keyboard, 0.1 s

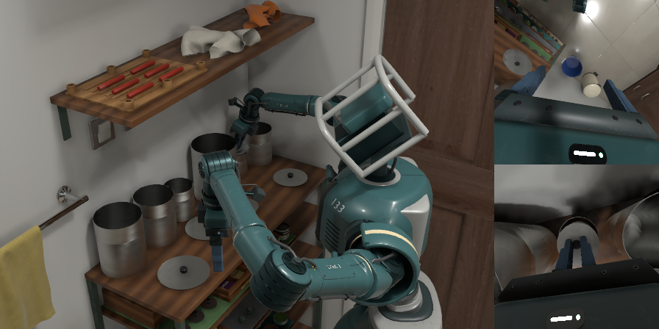R -56 1054 1958, -31 93 19, 54 1 84, 15. L -74 846 1091, 0 100 0, -7 0 -100, 110. Base. Camera 1176, -1 50 86, 100 2 0

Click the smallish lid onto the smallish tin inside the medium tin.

R> a2 f2 w2 x15
